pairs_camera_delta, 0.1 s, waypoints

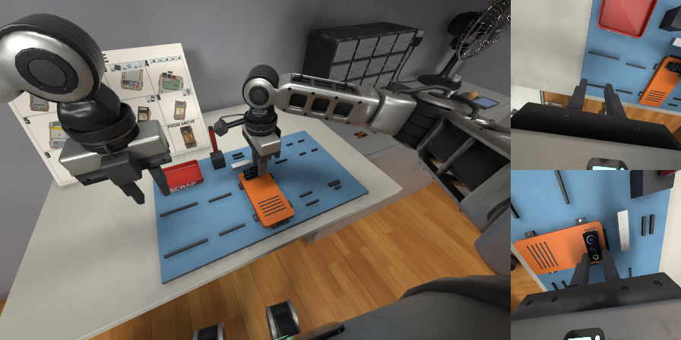R 10 -9 487, 0 67 74, -40 -68 62, 23. L -182 39 324, 0 67 74, 91 -30 27, 32. Base. Head -15 47. Camera 405, 0 -68 -74

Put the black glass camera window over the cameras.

R: position x=+0 y=+9 z=+9 grip=-5 | L: position x=+0 y=+0 z=+0 rotation rx=-0.3 ry=+0.0 rz=+0.0 | base forward=+0 left=+0 turn_left=+0.0 | head pan=-0.1 tilt=+0.0
